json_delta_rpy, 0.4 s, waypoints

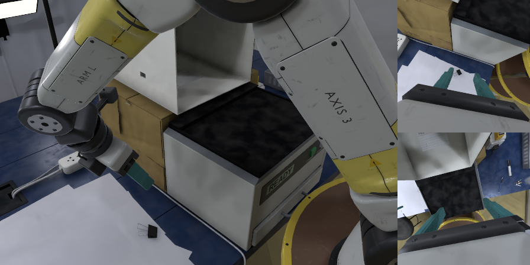R 498 -124 444, 0 0 -100, 0 -100 0, 110. L 531 283 224, 7 -49 -87, -99 -14 0, 58. Camera 60 555 689, 60 -57 -56, -69 -72 0

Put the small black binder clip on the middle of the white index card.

{"right": {"position": {"x": 0.1, "y": 0.0, "z": 0.0}}, "left": {"position": {"x": 13.5, "y": -11.2, "z": -69.6}, "rotation": {"roll": -9.0, "pitch": -1.5, "yaw": -23.1}}}
